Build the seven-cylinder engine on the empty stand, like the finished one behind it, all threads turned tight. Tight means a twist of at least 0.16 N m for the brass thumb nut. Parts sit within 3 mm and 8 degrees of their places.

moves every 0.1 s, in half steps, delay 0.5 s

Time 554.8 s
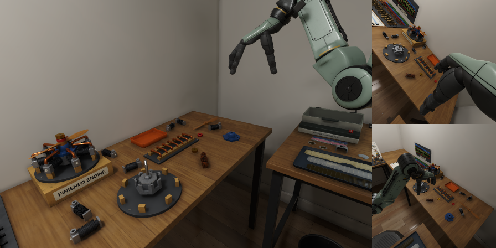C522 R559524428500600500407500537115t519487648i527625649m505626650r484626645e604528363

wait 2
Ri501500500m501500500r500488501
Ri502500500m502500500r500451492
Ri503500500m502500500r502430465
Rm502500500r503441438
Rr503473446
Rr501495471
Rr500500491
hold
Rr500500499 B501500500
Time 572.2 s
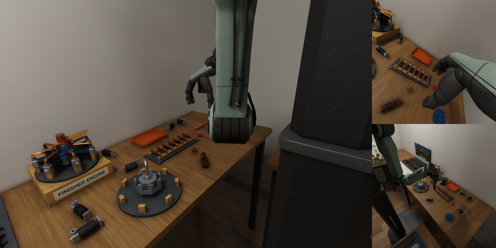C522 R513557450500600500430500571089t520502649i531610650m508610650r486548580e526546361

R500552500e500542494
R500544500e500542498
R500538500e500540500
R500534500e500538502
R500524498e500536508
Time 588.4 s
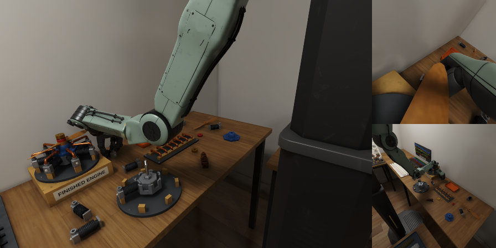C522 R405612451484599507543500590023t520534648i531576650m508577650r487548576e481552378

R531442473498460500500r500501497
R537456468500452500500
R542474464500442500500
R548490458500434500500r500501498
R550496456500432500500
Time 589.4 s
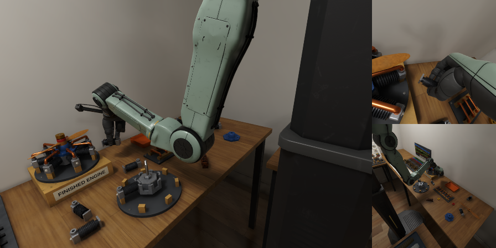C522 R417592440483599498487500599023t520534648i530576650m508576650r486550568e505562368

R542500460498438500500
R544502458498436500500
R546504456498434498500
R550502454498430498500
R554500452498424498500
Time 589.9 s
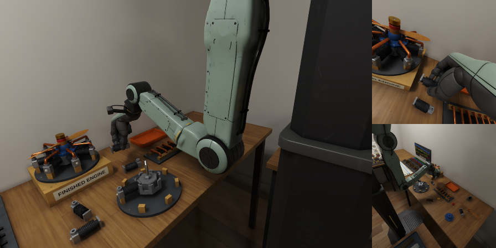C522 R430592428487599489433500574023t520534648i530576650m508576650r486551567e521564360

R552502452498424498500
R550502452498428498500
R540506462498444498500
R525512477498464496500
R511514487498482496500
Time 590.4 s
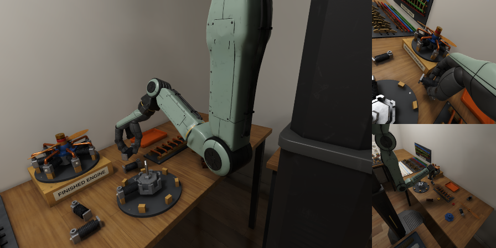C522 R443592415496599484402499520023t520534648i530576650m508576650r486551567e524564358

R504514496
R502512500498498498500
hold
R500502500
hold
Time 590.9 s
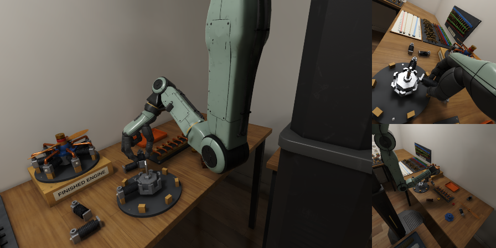C522 R455593404505599485407500464023t520534648i530576650m508576650r486551567e522564360

hold
hold
R500504500500498498500
R500508500
R500510500500498498500
R500512500
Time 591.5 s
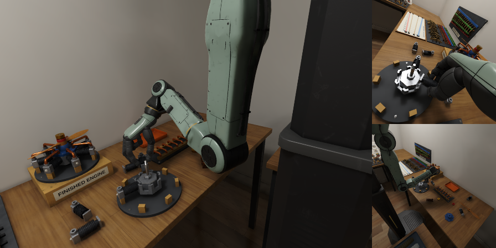C522 R456595404507598484408500461023t520534648i530576650m508576650r486551567e522564360

R500514500
R500518500
R500520500
R500520500
R500520500
R500516500
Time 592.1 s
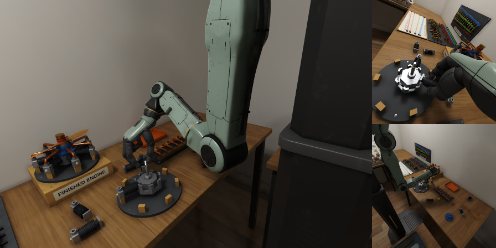C522 R456598404509598484409502459023t520534648i530576650m508576650r486551567e522564361

R500510500
hold
R500504500
hold
hold
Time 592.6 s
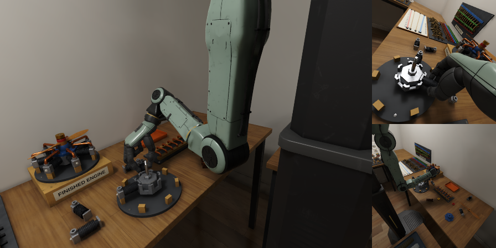C522 R456603404509598484409502459023t520534648i530576650m508576650r486551567e522564360

R500502500t500513497i499494498m500494498
Rt500499500i500499500m500499500
Ri500501500m500501500
hold
Rt500500499i500501500m500501500
Rt500499500i500501500m500501500
Rt500496500i500506500m500505500r500500501
Rt500494500i500508500m500508500r500498506
Rm500506500
R500498500t500500501i500501500m500501500r500499507
R500488500t500498500i500502500m500502500r500499507
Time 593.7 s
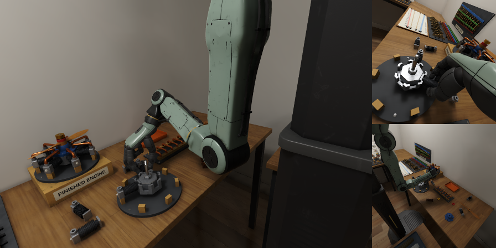C522 R456604404509598484409501459027t520532648i530578650m508578650r486551567e523564360

R500476502t500495500i500506500m500506500
R503450512500508500500t500491500i500509500m500509500
R507430530500518500500r500500501
R513436562498534500500t500496500r500500501
R520454591498550500500
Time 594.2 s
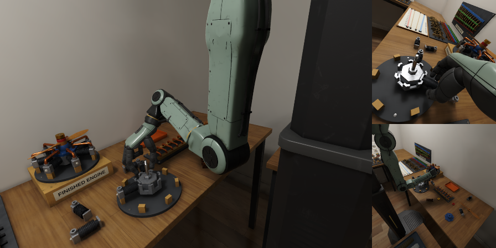C522 R456604404509598484409502459039t519527649i530585650m508585650r486549575e523564359

R525474615498564500500
R528492627500572500500
R530500633500576500500
R532502635500578498500
R530502637502578498500
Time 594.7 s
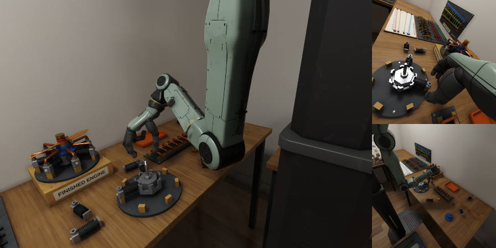C522 R457590414505598482402501478056t519518649i530594650m508594650r487548579e521564363

R530502635502578500500
R530500633502578500500
R530500633504576500500
R528502631504576500500
R528502627504574500500
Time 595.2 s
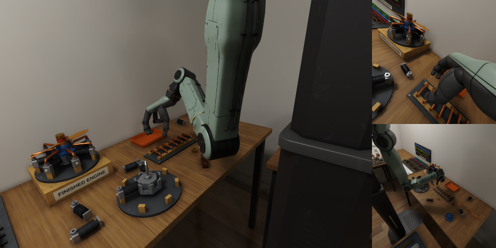C522 R465587449492598481412502547057t519518649i530594650m508594650r487548580e520563372

R523500607504562498500
R516500583504548498500
R508500552504532498500
R503500524502516500500
R500500506502506500500
